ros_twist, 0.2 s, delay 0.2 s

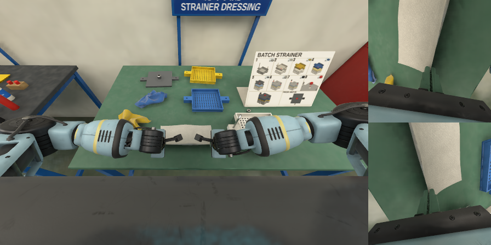R 407 -137 29, 40 0 -92, 92 -2 40, 2. L 408 102 29, 39 0 -92, -92 1 -39, 2. Base. Head 0 54. Camera 149 0 572, 58 0 -81, 0 -100 0

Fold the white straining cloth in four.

right_twist: {linear: {x: 0.000, y: 0.000, z: 0.000}, angular: {x: 0.00, y: 0.00, z: 0.00}}
right_gripper: {position: 0.003}
left_twist: {linear: {x: 0.000, y: 0.000, z: 0.000}, angular: {x: 0.00, y: 0.00, z: 0.00}}
left_gripper: {position: 0.003}
cmd_vel: {linear: {x: 0.000, y: 0.000}, angular: {z: 0.00}}
head: {pan: 0.00, tilt: 0.00}
